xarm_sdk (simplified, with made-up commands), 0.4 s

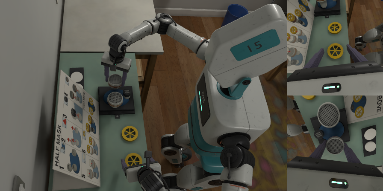R 500 -216 945, 0 1 -100, 97 -26 0, 72. L 382 166 896, 16 -61 -78, -97 -26 0, 98. Camera 480 572 1975, -10 -57 -82, -99 -1 13
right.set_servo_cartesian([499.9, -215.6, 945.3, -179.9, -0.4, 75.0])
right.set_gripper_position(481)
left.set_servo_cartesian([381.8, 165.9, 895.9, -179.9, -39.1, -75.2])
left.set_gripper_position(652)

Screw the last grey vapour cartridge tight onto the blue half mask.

right.set_servo_cartesian([500.7, -216.1, 944.3, -179.9, -0.4, 25.8])
right.set_gripper_position(418)
left.set_servo_cartesian([382.2, 166.0, 895.8, -179.9, -39.1, -75.2])
